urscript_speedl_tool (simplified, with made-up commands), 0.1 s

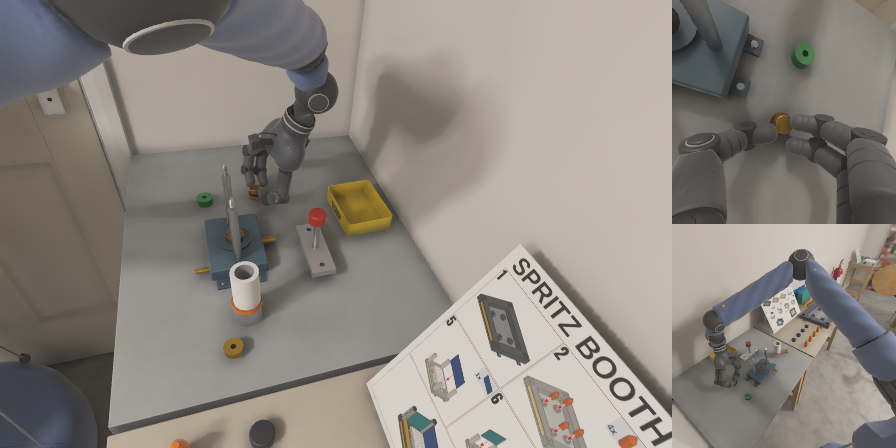R -121 556 693, -43 90 5, -48 -28 83, 11, tips 0 -19 158, 15 16 161, -15 14 159. Base. Camera 578, 6 68 73, 100 -8 0

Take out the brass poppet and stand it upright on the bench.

speedl(in_tool([0.000, 0.000, 0.000, 0.00, 0.00, 0.00]), a=5)
rq_move(255)
set_thumb([0.000, 0.000, 0.000])
set_index([0.000, 0.000, 0.000])
set_middle([0.000, 0.000, 0.000])
set_base([0.000, 0.000, 0.00])
